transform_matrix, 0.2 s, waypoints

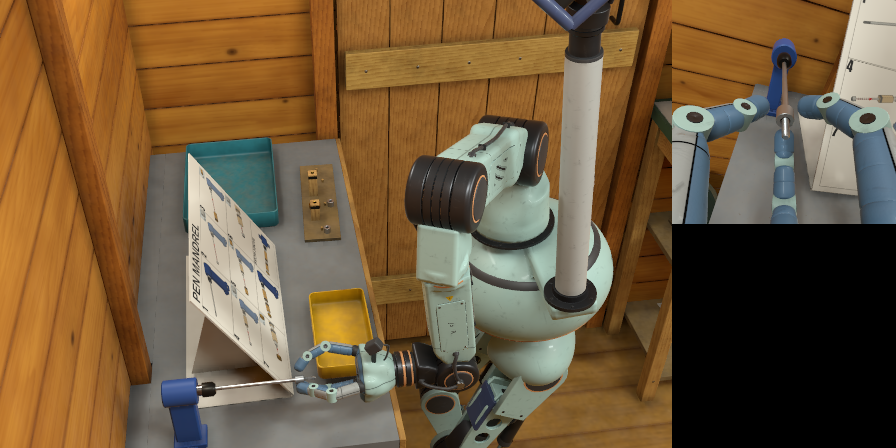R 392 309 124, 100 0 -1, 0 -96 -27, 27, tips 0 -22 146, 18 11 146, -18 10 146. Base. Camera 408 1253 1219, -6 -77 -63, -99 11 -3
matrix: 0.015 -0.001 1.000 0.392 -0.275 -0.962 0.003 0.309 0.961 -0.275 -0.014 0.124; gripper: 0.027; thumb: 0.000 -0.022 0.146; index: 0.018 0.011 0.146; middle: -0.018 0.010 0.146
base: 0.000 0.000 0.000

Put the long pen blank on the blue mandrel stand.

matrix: 0.014 -0.001 1.000 0.391 -0.275 -0.961 0.003 0.309 0.961 -0.275 -0.014 0.124; gripper: 0.030; thumb: 0.000 -0.023 0.146; index: 0.020 0.012 0.147; middle: -0.020 0.011 0.146
